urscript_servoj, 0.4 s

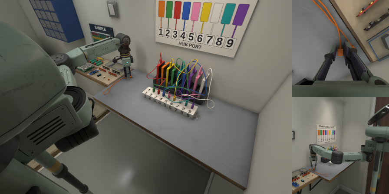R joints -71 96 87 85 -96 -93 25, 731 278 21, 0 0 -100, 62 78 0, 22. Torso joints 587. Base. Camera 168 -330 534, 58 47 -66, 60 -80 -4
servoj([-1.2436, 1.6749, 1.5269, 1.4756, -1.6680, -1.6266, 0.4341])
rq_move(209)
set_torso([0.587])
set_base([0.000, 0.000, 0.0000])

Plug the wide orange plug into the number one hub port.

servoj([-1.2495, 1.6795, 1.5327, 1.4795, -1.6733, -1.6203, 0.4372])
rq_move(226)
set_base([0.000, 0.000, -0.0001])
